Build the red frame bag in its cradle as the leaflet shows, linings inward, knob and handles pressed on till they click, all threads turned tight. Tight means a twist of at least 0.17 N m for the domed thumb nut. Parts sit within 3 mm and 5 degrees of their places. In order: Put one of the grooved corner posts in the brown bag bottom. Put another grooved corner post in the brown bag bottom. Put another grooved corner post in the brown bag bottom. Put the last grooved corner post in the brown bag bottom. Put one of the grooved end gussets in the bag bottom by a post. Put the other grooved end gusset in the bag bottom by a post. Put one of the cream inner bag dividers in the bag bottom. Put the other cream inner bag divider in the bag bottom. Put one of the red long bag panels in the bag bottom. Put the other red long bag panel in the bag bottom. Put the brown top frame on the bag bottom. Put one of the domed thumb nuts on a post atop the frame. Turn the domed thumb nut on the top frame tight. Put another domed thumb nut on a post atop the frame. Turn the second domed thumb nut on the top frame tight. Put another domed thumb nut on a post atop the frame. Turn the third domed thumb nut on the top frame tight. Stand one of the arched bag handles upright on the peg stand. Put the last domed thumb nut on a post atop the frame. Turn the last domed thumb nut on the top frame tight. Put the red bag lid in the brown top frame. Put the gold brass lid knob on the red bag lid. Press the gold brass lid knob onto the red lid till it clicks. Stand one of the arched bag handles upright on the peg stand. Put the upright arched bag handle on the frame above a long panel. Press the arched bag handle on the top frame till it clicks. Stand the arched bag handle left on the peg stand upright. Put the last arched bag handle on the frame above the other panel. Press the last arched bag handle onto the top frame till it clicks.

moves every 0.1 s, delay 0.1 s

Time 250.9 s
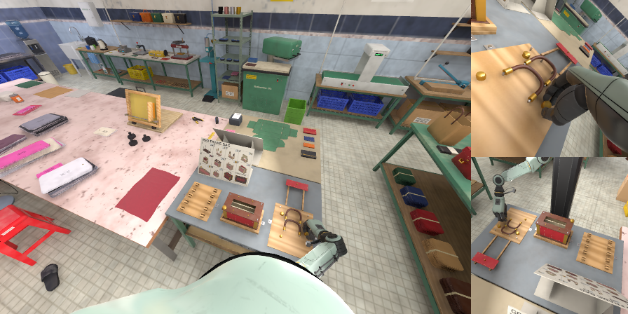C546 R606747332500600499509501600015t519539648i531574649m508573649r487549573e537663261 E523546

R485469507500490500500r500501497
R472466513500482500500
R460466519500475501500r500501497
R454467523500471501500
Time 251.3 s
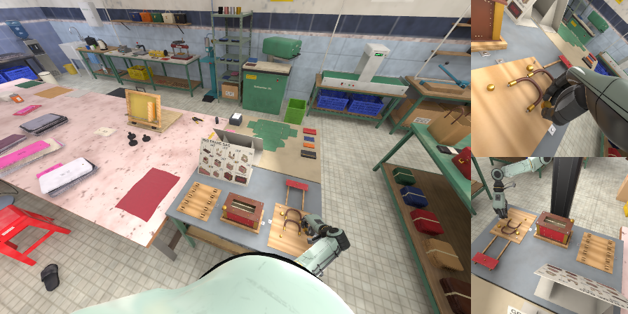C546 R597734336501600500489500599015t519539648i531573649m508573649r487550570e533664262 E523546

R452470524500469501500
R452471524500468501500r500501499
R452470524500468501500
R451470524499469501500
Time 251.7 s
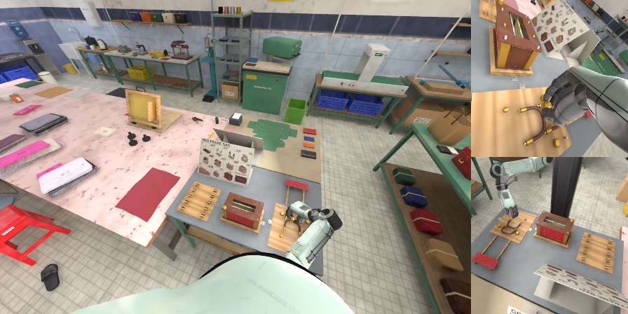C546 R576720346502600500445501583015t519539648i531573649m508573649r487551568e532663268 E523546

R451471524499469502500
R451470525500468502500
R452472524500468502500
R453476523500470501500
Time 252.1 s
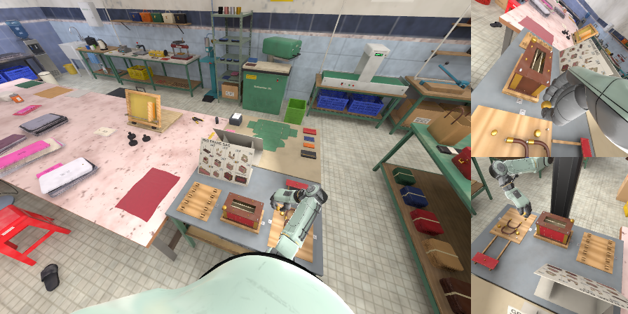C546 R555707357502600500413501549015t519539648i531573649m508573649r487551568e531659280 E523546

R456482521499472501500
R469499514499481501500
R484514508500490501500
R494517503
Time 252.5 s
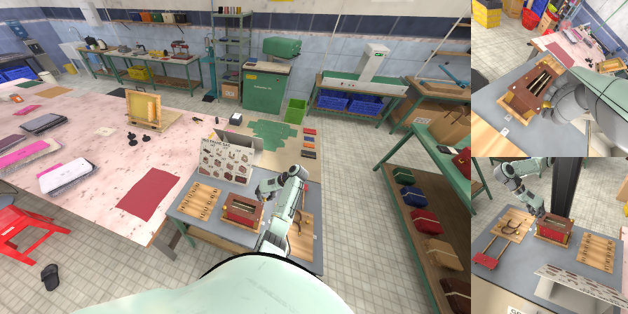C546 R540704364502600500401502516015t519539648i531573649m508573649r487551568e529655289 E523546

R499512501
R501507500
hold
R499500500
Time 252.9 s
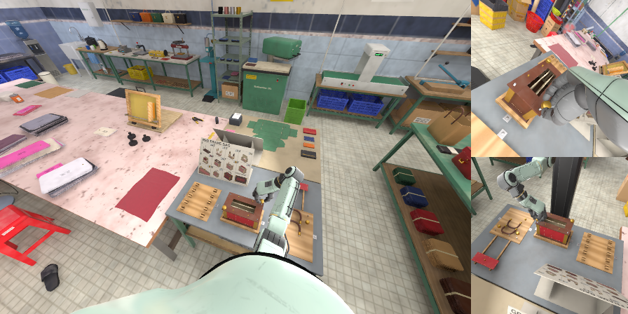C546 R539709365501600500401501515015t519539648i531573649m508573649r487551568e529655290 E523546

hold
hold
hold
hold
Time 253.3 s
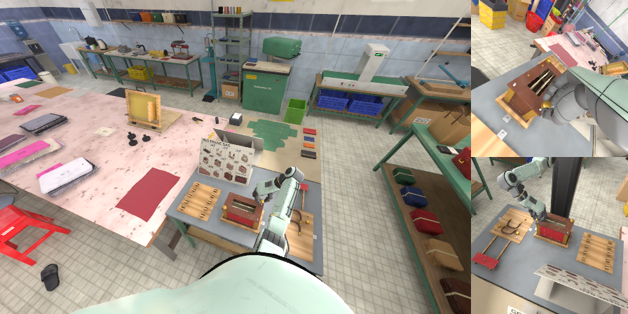C546 R539709365501600500401501515015t519539648i531573649m508573649r487551568e529655290 E523546

R502505499500499501500
R502509498
R502510499
R501510500
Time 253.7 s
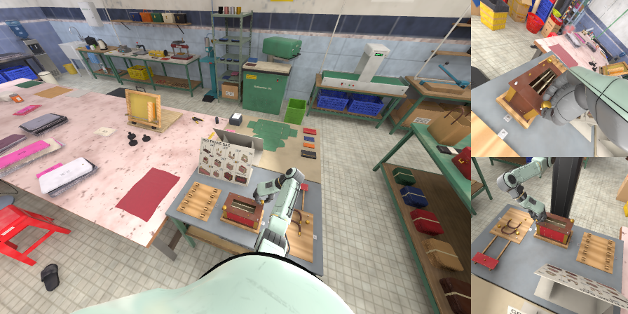C546 R539711364500600500401500514015t519539648i531573649m508573649r487551568e529655290 E523546

R500508500
R499507500
hold
R500502499
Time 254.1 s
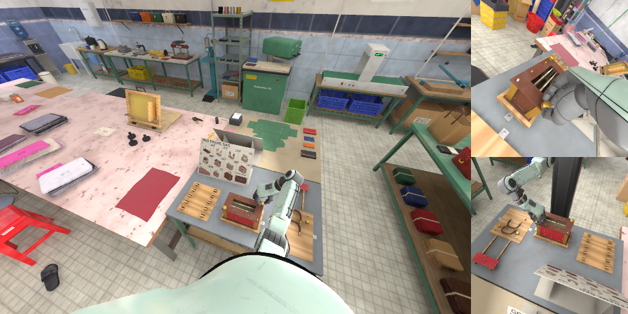C546 R539714365500600500401500514015t519540648i531573649m508573649r487551568e530655290 E523546

hold
Rt502512497m499493497
R500502500500504500500
R500502499500520500500
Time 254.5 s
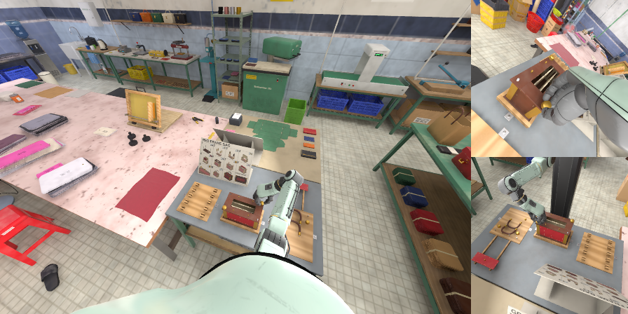C546 R539714364500600500401500515015t519540648i531573649m508573649r487551568e529655289 E523546

R500501499500536500500
R499501499500543501500
R499501499500543501500
R500501499500541500500
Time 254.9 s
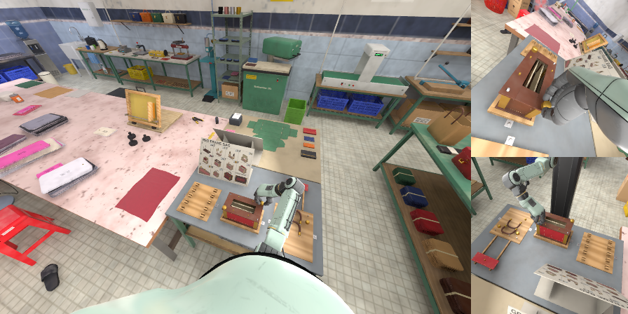C546 R539714364500600500422500563014t520540648i531573649m507573649r487551568e522664274 E523546

R499502499501539500500
R499501499501538500500
R499501499501535500500
R500502500501532499500
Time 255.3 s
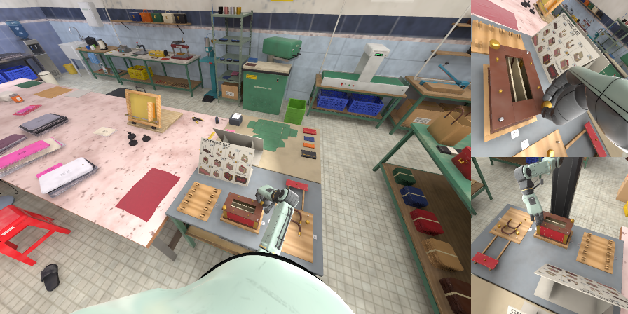C546 R539714364499600500470500595014t520540648i531573649m507573649r487551568e513668260 E523546

R500501500500530499500
R499501500500529500500
R500502500501529500500
R500501500501529499500
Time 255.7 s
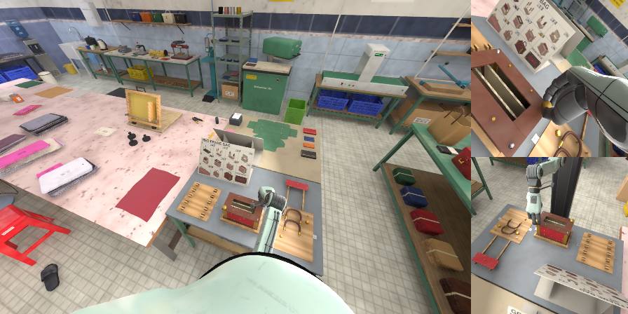C546 R539714364499600500515500599014t520540648i531573649m507573649r487551568e508670254 E523546

R499501500500528499500
R500502500500528499500
R500501500500529500500
R500501500500530500500
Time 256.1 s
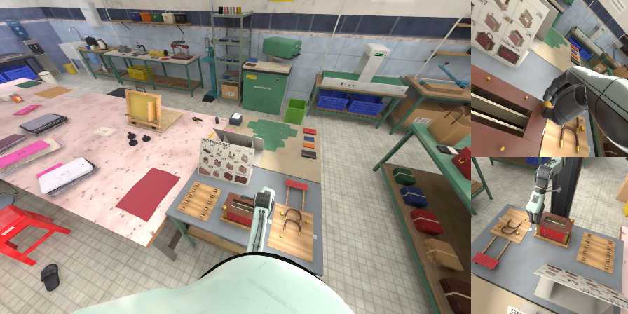C546 R539714364500600500555500583014t520540648i531573650m507573649r487551568e506670254 E523546

R500502500500530499500
R500501500500531499500
R500501501500534500500
R500502501499535500500
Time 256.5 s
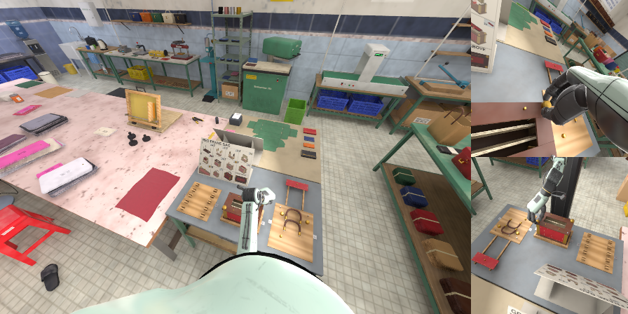C546 R538714364500600501587500549014t520540648i531573650m507573649r487551568e505668262 E523546

R500502501499537499500
R500502501499540499500
R501501501499541500500
R501501501499541500500
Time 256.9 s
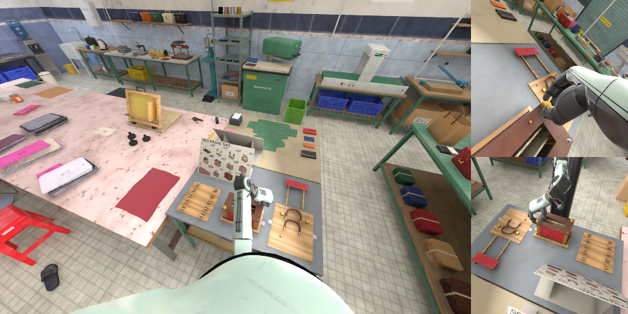C546 R538714365501600501600500492014t520540648i531573650m507573649r487551568e505664279 E523546

R501502500499542500500
R501501500499531500500
R501501500498513501500t500513496m501495498
R501501499499503501500
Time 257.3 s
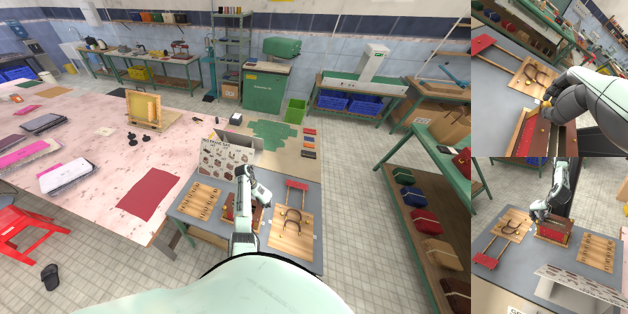C546 R538714365501600501583499445014t520539648i531573649m507573649r487551568e506657292 E523546

hold
Rt500512496
R501502500499499500500t500506498i499497499m500497499
R501502499499498500500t500500501i500501500m499500500
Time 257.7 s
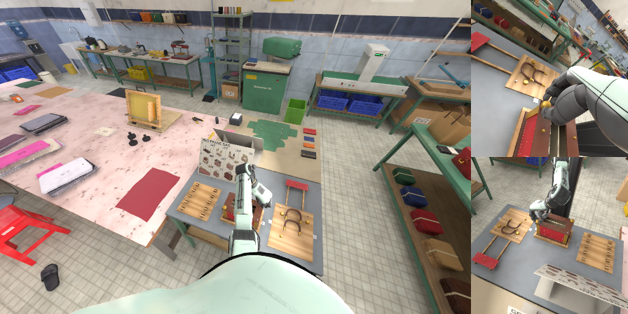C546 R539714365501600500583500444015t519539648i531573649m508573649r487551568e506657292 E523546

R501502499500496500500t500499500m500501500
R501502499500494500500i500501500
R501502499499484500500t500500499i500501500m500502500
R500501500500469500500t500500499i500502500m500502500
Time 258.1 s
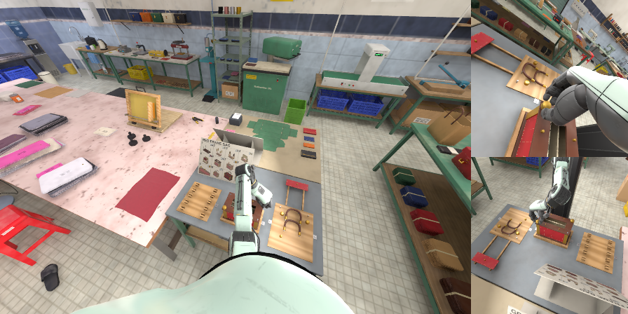C546 R539714364501600500587499451019t519536648i531574650m508574649r487551568e505659289 E523546

R500501499500460501500t500497500i500505500m500506500r500499501
R500500498500458500500t500495500i500505500m500507500r500498506
R500499499501458500500t500495500m500505500r500497508
R500500500501460500500t500497500r500498508
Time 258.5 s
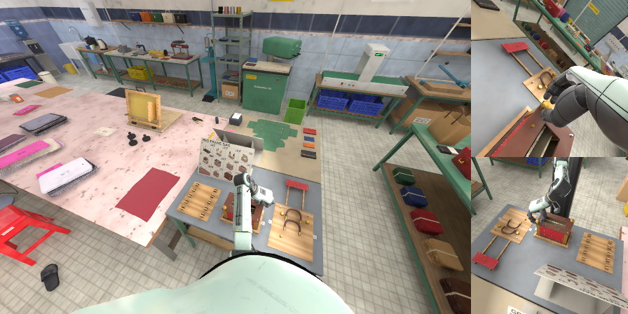C546 R539715364500600499600500508028t519533648i531579650m508580649r487550571e505666270 E523546

R500500500501463500500i500501500r500499506
R500500500501464500500t500501501r500500504
R500500499501466500500
R500499499501469500500
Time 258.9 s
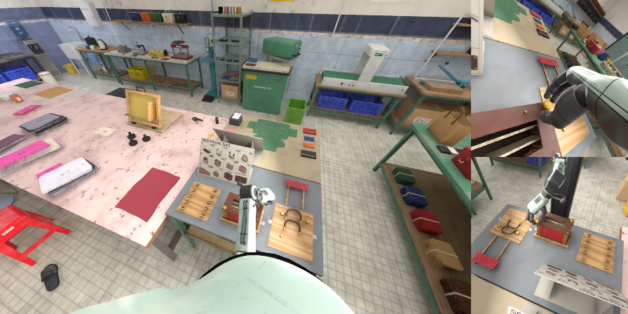C546 R539715364500600499580500560031t519531648i531580650m508581649r487548579e506669257 E523546

R500499500501471500500r500500501
R500499501501471501500
R501500500501471501500
R501500500501471500500
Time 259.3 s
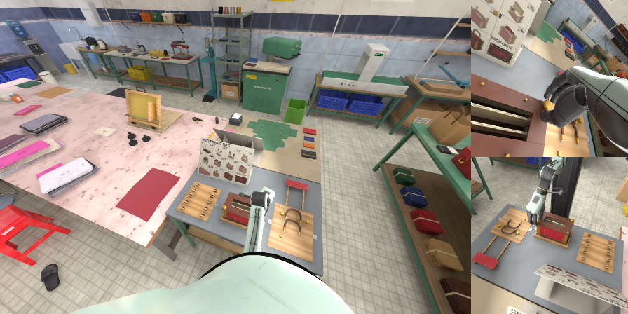C546 R539715364500600499546500589030t519532649i531580650m508581649r487548580e507670253 E523546

R501499500501472500500
R501499500501472501500
R500500500500471501500
R500500501500471500500
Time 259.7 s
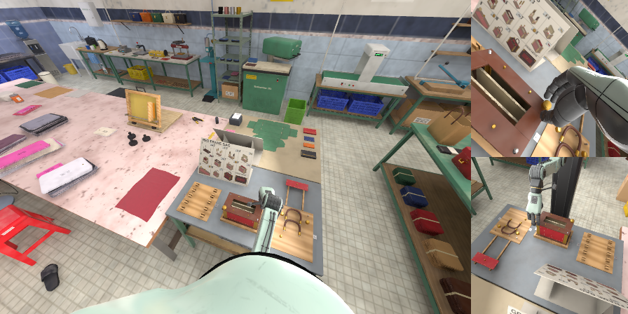C546 R539715364500600500503500600030t519532649i531580650m508581649r487548580e510669256 E523546

R501500501500470501500
R501500500500468501500
R501499500500465500500
R500499500499463500500
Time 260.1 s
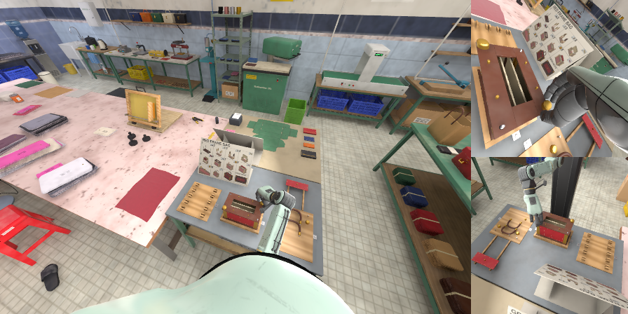C546 R539715364500600501456499590030t519532649i531580650m508581649r487548580e516667265 E523546

R500500501499460501500
R501500501499458501500
R501499501499457500500
R500499500499456500500
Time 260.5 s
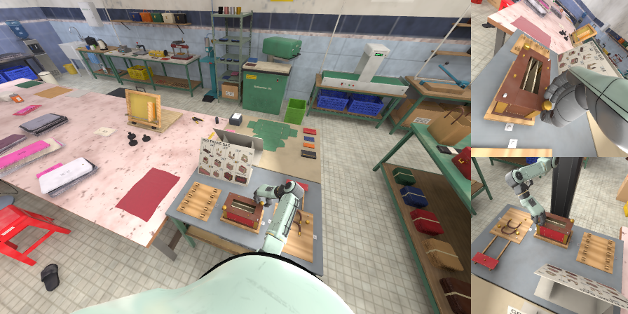C546 R539715364500600501412500548030t519532649i531580650m508581649r487548580e526659282 E523546

R500499500499469501500
R500499500498488500500
R499499499
R499499499500500500500
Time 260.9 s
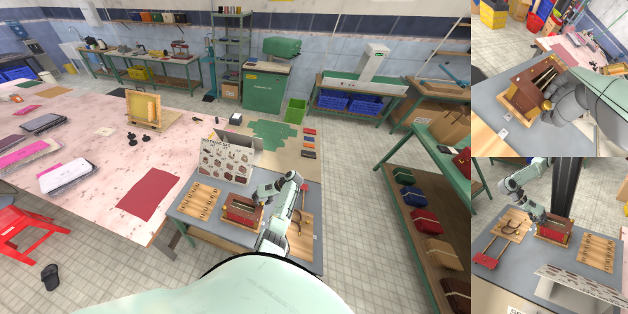C546 R539715364500600500401500513030t519532649i531580650m508581649r487548580e529655290 E523546

hold
Rt500502500
Rt500505500i500497501m500497501
R500501500499501500500t500506500i500494501m500493501
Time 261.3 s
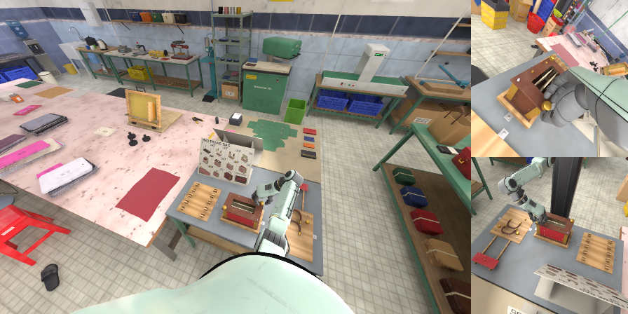C546 R539715364500600501401500513029t519533649i531580650m508581649r487548580e529655290 E523546

Rt500505500i500495500m500494500
R500500500500502500500t500505500i500494500m500494500
R500500500500504500500t500503499i500498499m500499499
R500500500500505500500t501507498i499496499m500497499r500500498
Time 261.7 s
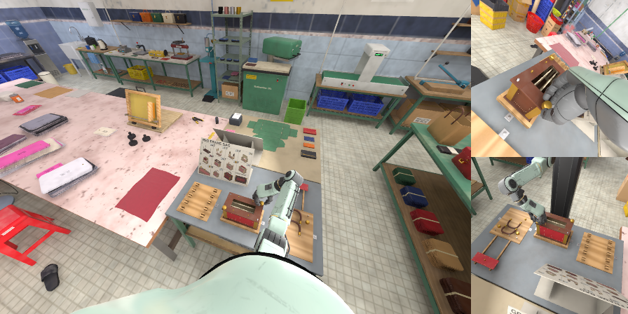C546 R539715364500600500401500516019t519537649i531575650m508575650r487548580e529655289 E523546

R500500500500517500500t501513496i499494498m500495497r500500496
R500500500500534500500t502514496i499493498m500493497
R499500499501541500500t502514496i499492498r500500496
R499499499501542500500r500500497
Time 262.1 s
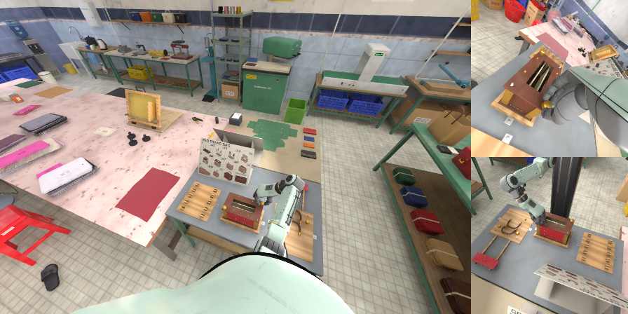C546 R539715364500600499413500550016t519539649i531574650m508574649r487548576e524662277 E523546

R499500500500541500500r500500497
R499500500500539499500r500501497
R500499500501537499500
R500500500501535499500t503514496r500501497
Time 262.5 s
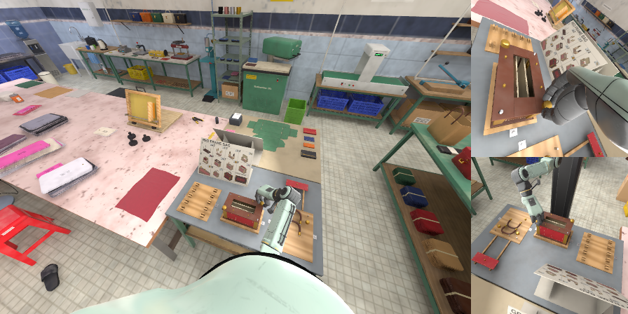C546 R539715364499600499458500591016t519539649i531573650m508574649r487549572e514668263 E523546

R500500500501532499500
R500499500501530499500r500501497
R500499500500529499500
R500500500500529500500
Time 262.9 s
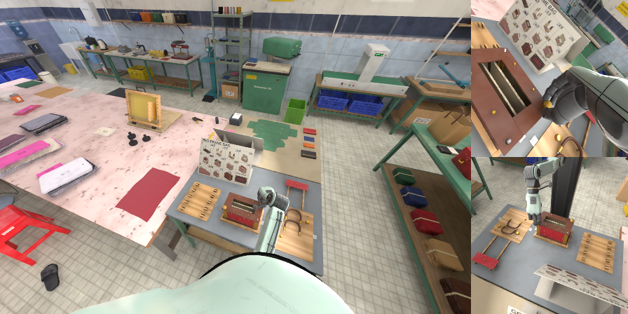C546 R539715364500600500506500600016t519539649i531573650m508574649r487550569e509669255 E523546

R500500500501528500500r500502499
R500499500500528499500
R500499501500529499500
R500500501500529500500
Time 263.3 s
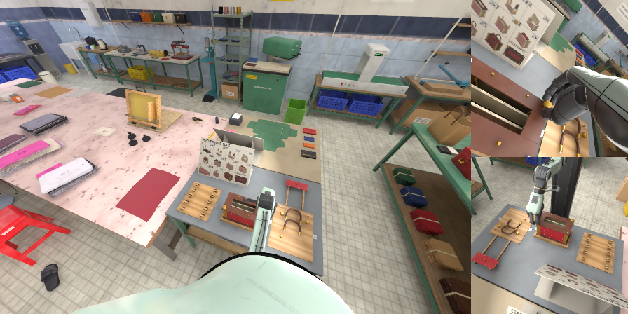C546 R539715364500600500548500588016t519539649i531573650m508574649r487552568e506670253 E523546

R500499500500529500500
R500499500500530500500
R501500501499531500500
R501499501499534500500
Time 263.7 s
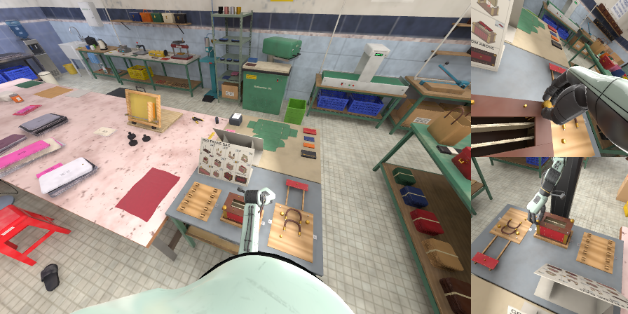C546 R539715364500600501582500558016t519539649i531573650m508574649r487552568e505669259 E523546

R501499500499536500500
R501500500499538500500
R501500500499541500500
R501499500499542500500
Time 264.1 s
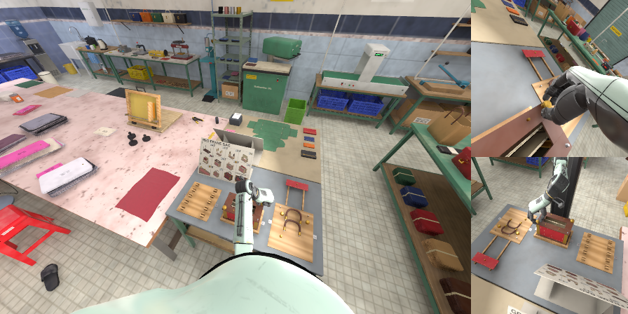C546 R539715364500600501600500505016t519538649i531573650m508574649r487552568e505665275 E523546

R501499500499543500500
R501499500499541501500
R501499500498526501500
R501499499498509501500
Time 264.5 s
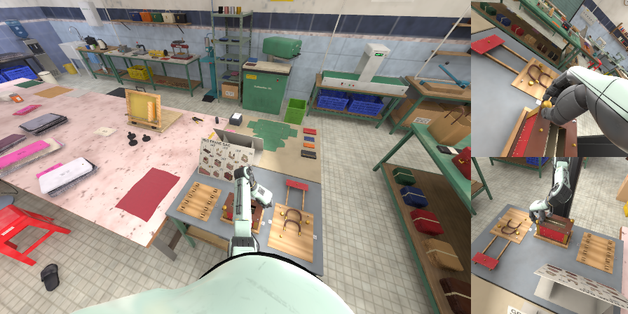C546 R539715364501600501585500447016t519538649i531573650m508574649r487552568e506657291 E523546

hold
Rt504515496m500495499
Rt503512497i499495498m500496499
R501499499t501504499i499498499m500499499
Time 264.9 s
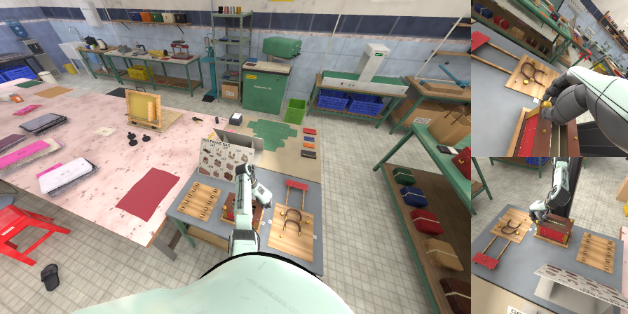C546 R539715364501600500583499444016t520538649i531573650m508574650r487552568e506657292 E523546

R501499499500498500500t499500500i500501500m500500499
R501499499500496500500t499500500m500501500
R500499499500492501500t500500499i500501500m500501500
R500500499500479501500t500500499i500501500m500502500
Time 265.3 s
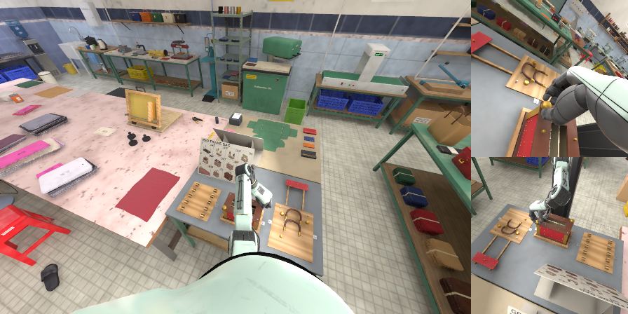C546 R539715365501600500585499448020t519536649i531574650m508575649r487552568e506658290 E523546

R500501499500465500500t500498500i500503500m500503500
R500500499500459500500t500495500i500507500m500506500r500499503
R499500499500458500500t500495500i500506500m500504500r500498506
R500501499501459500500t500497500r500499506
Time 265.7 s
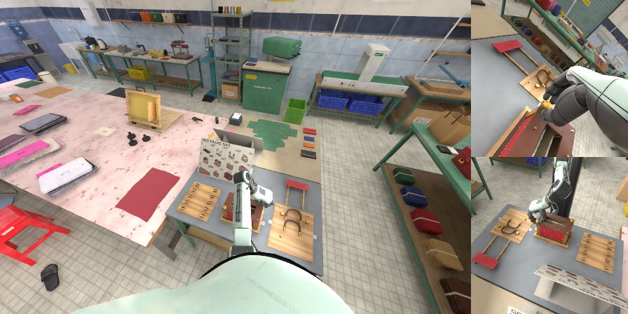C546 R539714365500600499600500497027t519533649i531579650m508579649r487552569e505665274 E523546

R500501499501461500500r500499506
R500501499501463500500t500501500r500499506
R499500500501465500500r500498505
R500500500501468501500
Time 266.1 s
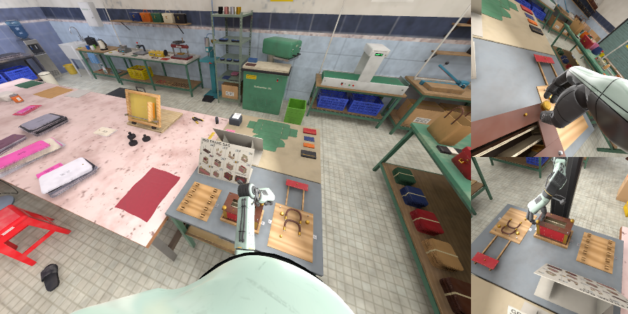C546 R539715364501600499585500553030t519531649i531581650m508580649r487550577e505669259 E523546

R500500499501470501500
R500501499501471500500r500500501
R500500500501471500500
R501500500500471501500
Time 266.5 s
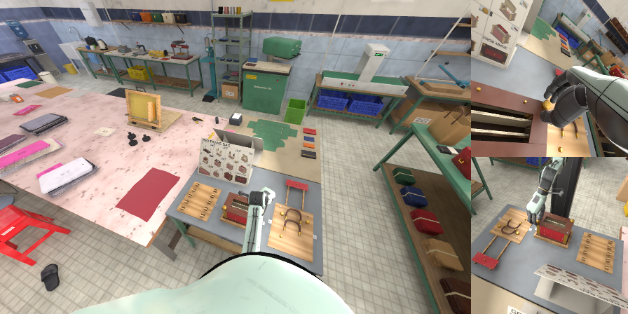C546 R539715364501600500553500585030t519532649i531581650m508580649r487549579e506670253 E523546

R501500500500471501500
R500500500501472501500
R500500500501472501500
R500500500500471500500
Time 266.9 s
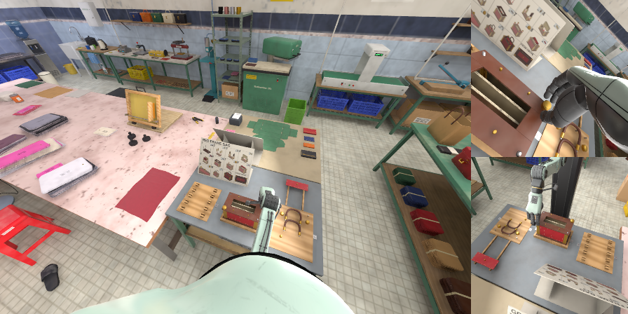C546 R539715364500600500511500599030t519532649i531581650m508580649r487549580e509669255 E523546

R501500500500471500500
R501500501500469501500
R500500501499466501500
R500500500499464501500
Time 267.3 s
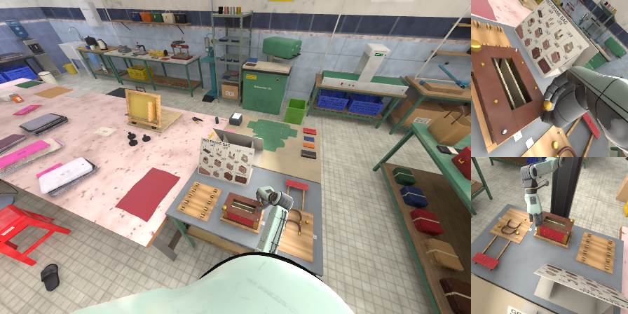C546 R539715364500600501465500594030t519532649i531581650m508580649r487549580e515667264 E523546

R501500500500462501500
R501500500500460500500
R500500500499458500500
R500499501498456501500
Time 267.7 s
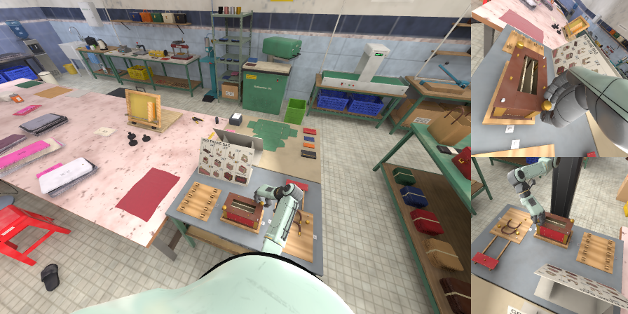C546 R539715364501600502418500558030t519532649i531581650m508580649r487549580e524661278 E523546

R500499501498459501500
R500499500499475500500
R500499500499492500500
R499499499
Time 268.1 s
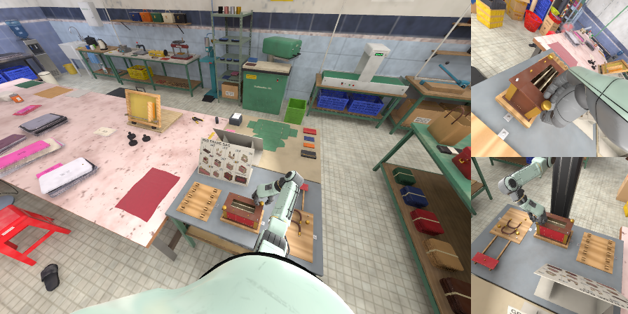C546 R539715364500600501401500513030t519532649i531581650m508580649r487549580e529655289 E523546

hold
hold
hold
hold
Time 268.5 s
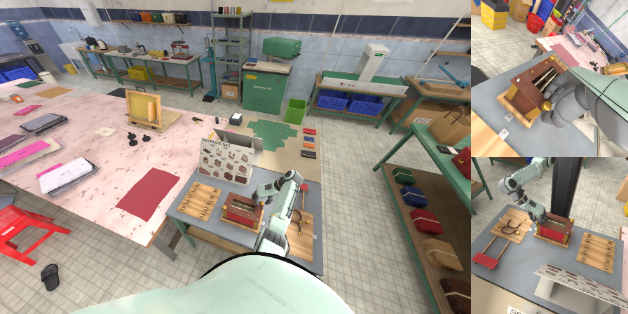C546 R539715364500600500401500514030t519532649i531581650m508580649r487549580e529655290 E523546

R500501500
hold
hold
hold
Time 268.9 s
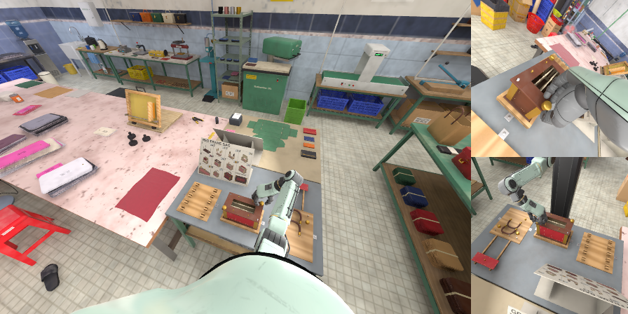C546 R539715364500600500401500514030t519532649i531581650m508580649r487549580e529654290 E523546

Rt500503500i500496500m500497500
Rt500505500i500495500m500496500
R500500500500501500500i500494500
R500500500500503500500t500504500i500494500m500496500
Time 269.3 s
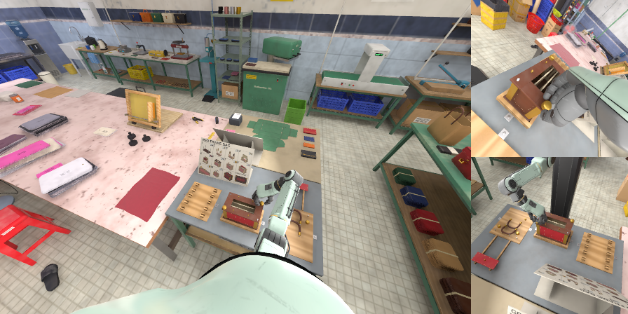C546 R539715364500600500401500514022t519536649i531576650m508577649r487549580e529655290 E523546

R500500500500504500500t500504500m500496500
R500500500500508500500t500499500m500496501
R500500500500522500500t501505499i499498499m500499500r500500499
R500501499500537500500t501510497i499495498m500498498r500500496
